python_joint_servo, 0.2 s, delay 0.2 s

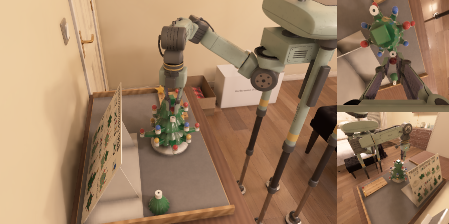R joints 33 116 -74 97 118 -101 3, 662 173 242, 0 0 -100, -92 39 0, 17. Torso joints 600. Base. Camera 798 901 756, -13 -80 -59, -99 16 0
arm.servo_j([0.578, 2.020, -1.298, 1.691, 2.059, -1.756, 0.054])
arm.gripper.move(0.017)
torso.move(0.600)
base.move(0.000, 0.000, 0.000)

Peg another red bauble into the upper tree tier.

arm.servo_j([0.589, 2.001, -1.305, 1.720, 2.043, -1.743, 0.058])
arm.gripper.move(0.012)
